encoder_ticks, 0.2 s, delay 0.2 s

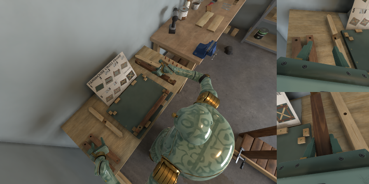R joints 25 59 -17 110 -159 69 11, 567 -403 927, 73 0 -68, 0 -100 0, 38. L joints 8 51 15 121 83 -76 -161, 514 378 995, 77 -28 -58, -33 -94 1, 60. Torso joints 303. Base. Camera 205 227 1912, 31 -32 -89, -79 -62 -5
2328,2720,1856,3296,243,2836,2171,38,2136,2623,2218,3424,2991,1185,218,60,303,0,0,2048

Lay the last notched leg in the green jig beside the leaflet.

2098,2883,2043,3410,524,2695,2064,28,2136,2623,2217,3423,2990,1185,217,60,303,0,0,2048
